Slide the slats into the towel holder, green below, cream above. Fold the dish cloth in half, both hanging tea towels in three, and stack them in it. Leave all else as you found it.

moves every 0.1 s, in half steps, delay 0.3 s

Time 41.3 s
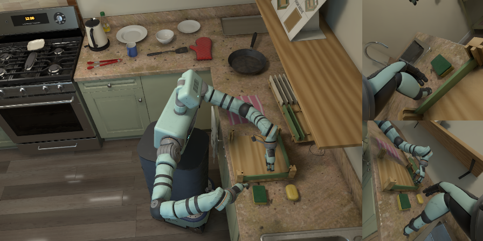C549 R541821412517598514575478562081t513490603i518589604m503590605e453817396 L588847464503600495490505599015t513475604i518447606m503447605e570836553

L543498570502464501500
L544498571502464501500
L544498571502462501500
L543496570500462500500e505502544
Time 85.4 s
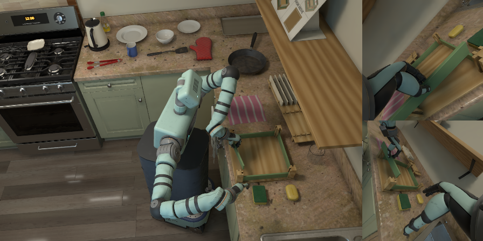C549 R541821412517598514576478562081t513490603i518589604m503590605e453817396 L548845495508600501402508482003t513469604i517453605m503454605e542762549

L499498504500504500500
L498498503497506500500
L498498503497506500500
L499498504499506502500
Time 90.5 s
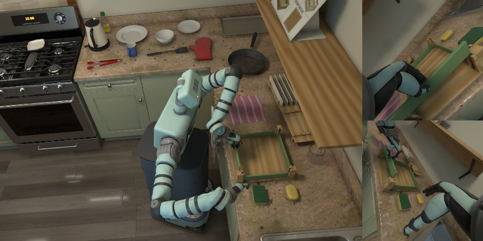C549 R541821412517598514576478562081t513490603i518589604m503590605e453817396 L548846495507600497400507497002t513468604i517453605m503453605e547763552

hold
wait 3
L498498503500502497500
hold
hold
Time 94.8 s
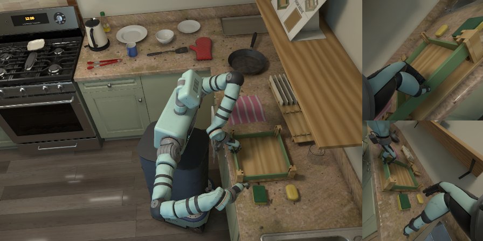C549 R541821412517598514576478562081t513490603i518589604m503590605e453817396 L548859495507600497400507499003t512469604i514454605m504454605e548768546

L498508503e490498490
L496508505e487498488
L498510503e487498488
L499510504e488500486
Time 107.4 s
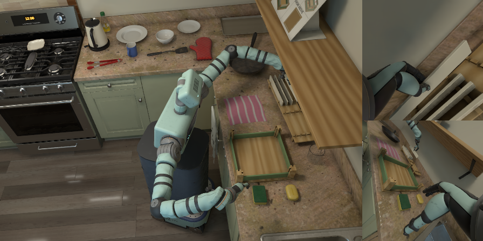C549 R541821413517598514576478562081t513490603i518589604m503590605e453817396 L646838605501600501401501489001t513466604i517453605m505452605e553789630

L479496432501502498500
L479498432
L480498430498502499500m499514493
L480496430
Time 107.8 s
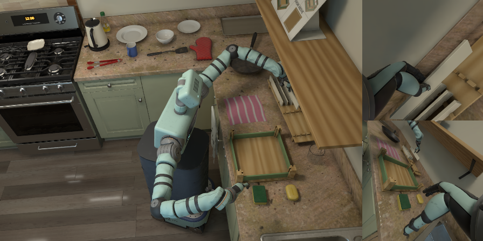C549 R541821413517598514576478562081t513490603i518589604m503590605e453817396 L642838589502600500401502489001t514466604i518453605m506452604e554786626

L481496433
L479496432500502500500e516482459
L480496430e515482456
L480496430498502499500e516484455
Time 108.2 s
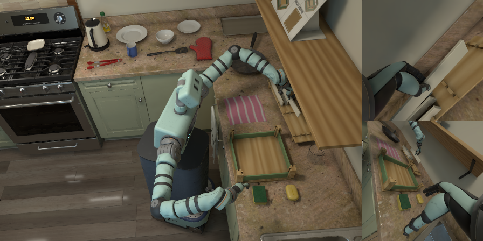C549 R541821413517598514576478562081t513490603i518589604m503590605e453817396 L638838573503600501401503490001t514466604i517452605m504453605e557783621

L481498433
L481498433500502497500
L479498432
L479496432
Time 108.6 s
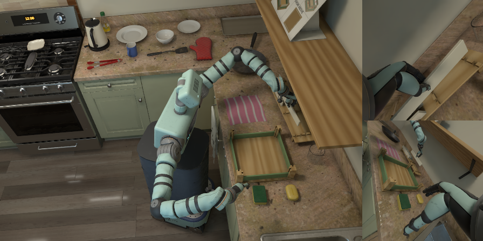C549 R541821413517598514576478562081t513490603i518589604m503590605e453817396 L634838557503600500400503491001t514466604i517452605m504453605e560779612

L481496433
L482496431498502499500
L481496433
L481498433
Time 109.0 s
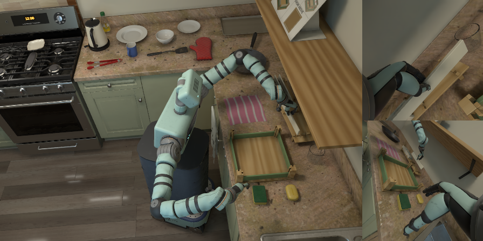C549 R541821413517598514576478562081t513490603i518589604m503590605e453817396 L630838542504600501400504492001t514466604i517452605m504453605e562777602

L481498433500502497500e504494435
L481496433
L481496433
L481496438
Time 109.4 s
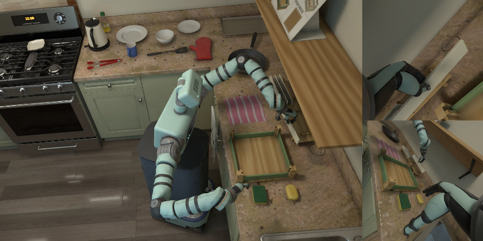C549 R541821412517598514576478562081t513490603i518589604m503590605e453817396 L626838526505600500400505493001t514466604i517452605m504453605e564776590

L482496441500502497500
L483496447
L485500454
L489508462
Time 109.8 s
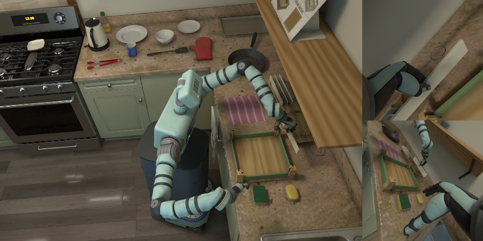C549 R541821412517598514576478562081t513490603i518589604m503590605e453817396 L622838511506600501400506494001t514466604i517452605m504453605e564775576

L490514473
L494518488
L498520499
L499518502
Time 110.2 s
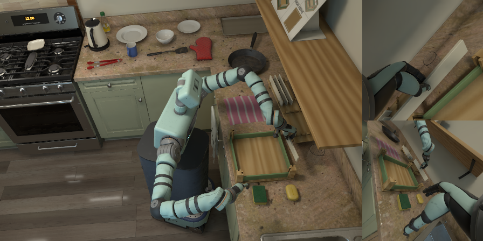C549 R541821412517598514576478562081t513490603i518589604m503590605e453817396 L620840500506600501400506494001t514466604i517452605m504453605e564776566

L498512503
hold
hold
hold
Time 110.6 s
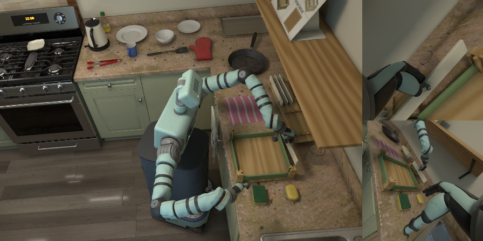C549 R541821413517598514576478562081t513490603i518589604m503590605e453817396 L619844499507600501400507494001t514466604i517452605m504453605e564779564

hold
hold
L500498507
hold
Lt505464476
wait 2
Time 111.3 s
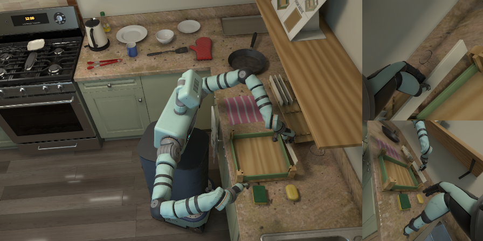C549 R541821412517598514576478562081t513490603i518589604m503590605e453817396 L619845499507600501400507494001t514466604i517452605m504453605e565779564

hold
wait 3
L498496503500502500500
hold
L498498503500502500500
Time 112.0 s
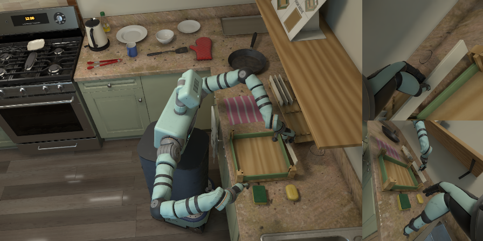C549 R541821412517598514576478562081t513490603i518589604m503590605e453817396 L619845500507600501400507494001t514466604i517452605m504453605e565779564

L498500503498504499500
L497500500498504499500
L496498502500504500500
L498498503500504500500
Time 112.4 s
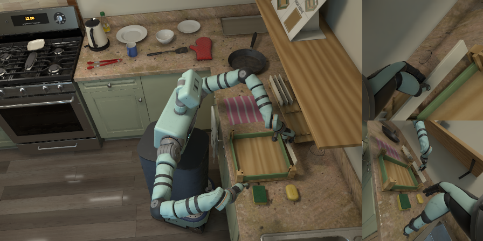C549 R541821412517598514576478562081t513490603i518589604m503590605e453817396 L619845500507600501400507496001t514466604i517452605m504453605e565779565

L498498503498504499500
L498498503498504499500
L498498503
L498500503500502500500
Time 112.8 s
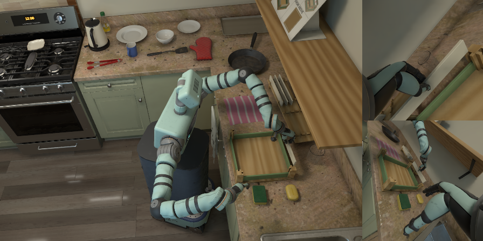C549 R541821412517598514576478562081t513490603i518589604m503590605e453817396 L619846499507600500400507499001t514466604i517452605m504453605e565779566

L498498503500502500500
L499498502t505465477i498526485m500514492
hold
L498496503500502500500m501513492
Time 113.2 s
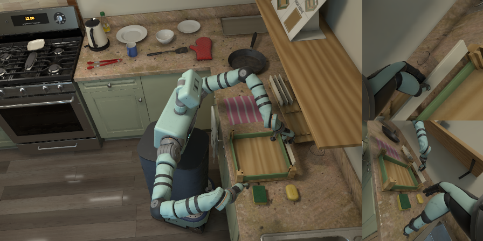C549 R541821412517598514576478562081t513490603i518589604m503590605e453817396 L619846499507600499400507501001t514466604i517452605m504453605e565779567

L498496503m502510495
hold
hold
hold
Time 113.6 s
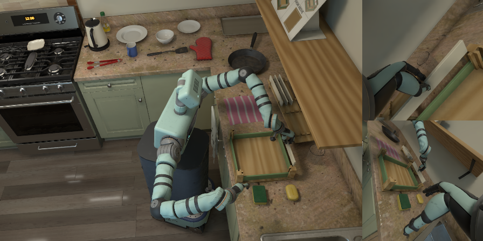C549 R541821412517598514576478562081t513490603i518589604m503590605e453817396 L619846499507600499400507502001t514467604i518452605m500454604e565779567

hold
L498498503498500499500
L498498503497500500500
hold
L499498504497502500500t504465478m503511494
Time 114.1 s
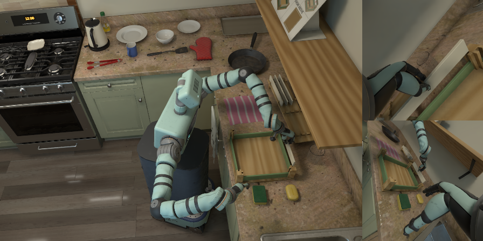C549 R541821412517598514576478562081t513490603i518589604m503590605e453817396 L619846499507600499400507502001t514466604i518452605m501453605e565779567

hold
L499498504
Lt503465478m501513493
L498498503497502500500
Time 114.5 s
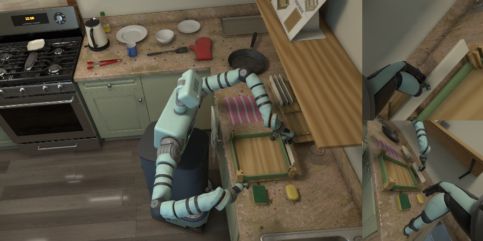C549 R541821412517598514576478562081t513490603i518589604m503590605e453817396 L619846499507600498400507503001t514466604i518452605m502453605e566780568

hold
Lm503511494
hold
hold
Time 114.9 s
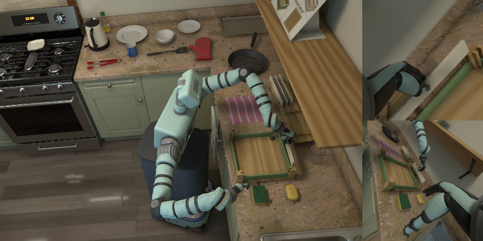C549 R541821412517598514576478562081t513490603i518589604m503590605e453817396 L619847499507600497400507504001t513467604i518453605m501453605e566780569

Lm502512493
hold
hold
L499496504500498500500
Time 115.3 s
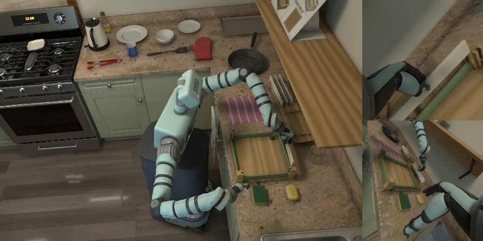C549 R541821412517598514576478562081t513490603i518589604m503590605e453817396 L619847499507600496400507504001t513467604i518453605m502453605e566780569

hold
hold
L499496502500498500500
hold
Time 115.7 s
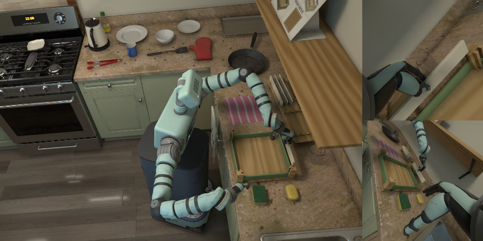C549 R541821412517598514576478562081t513490603i518589604m503590605e453817396 L619847500507600496400507503001t513467604i518453605m500453604e566780569

L498496503501498498500
hold
L498496503500498500500
hold
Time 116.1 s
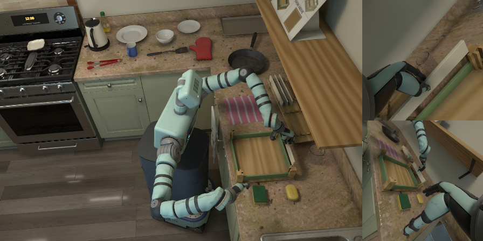C549 R541821412517598514576478562081t513490603i518589604m503590605e453817396 L619847499507600497400507502001t513467604i518453605m500453604e566780568

hold
Lt502465478i497526484m504512493
hold
hold
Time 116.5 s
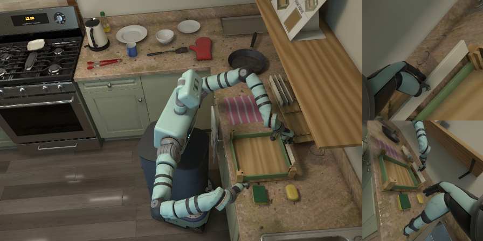C549 R541821412517598514576478562081t513490603i518589604m503590605e453817396 L619846499507600497400507501001t513467604i518453605m500453604e566779568

Li497525485m499516491
hold
Lt512466480i498520488m498520489
Lt517467480i498516490
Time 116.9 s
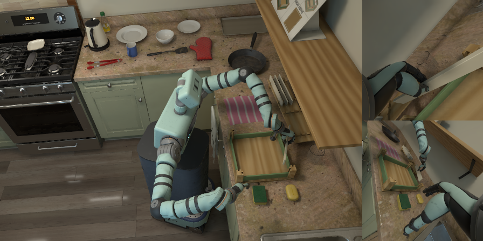C549 R541821412517598514576478562081t513490603i518589604m503590605e453817396 L619846499507600497400507501001t508466603i518455604m507450605e566779568

Lt519467480
Lt520466480m501521488
hold
L499498502501500498500t521466479
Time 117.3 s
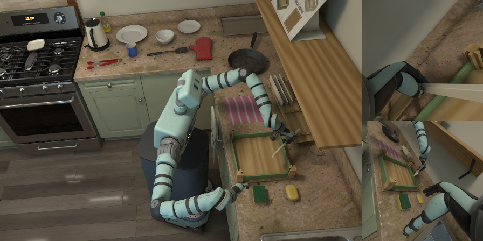C549 R541821412517598514576478562081t513490603i518589604m503590605e453817396 L619846499507600497400507501000t501465602i517461602m504449606e566779568

Lt522465478m502520488
L500496503500502497500
hold
L498496503501502496500t521464476i498518489
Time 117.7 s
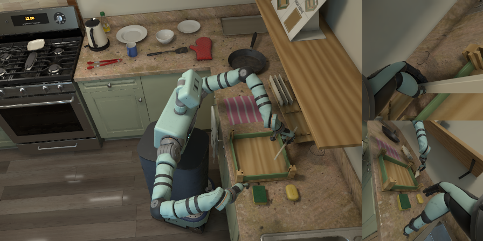C549 R541821412517598514576478562081t513490603i518589604m503590605e453817396 L619847499508600498400508501000t502466602i518460602m502449606e566779567

L498496503501504496500
L499496502501504496500
L499496502501504496500
L499496502499504494500t519463475i498521487m502517490e498498493
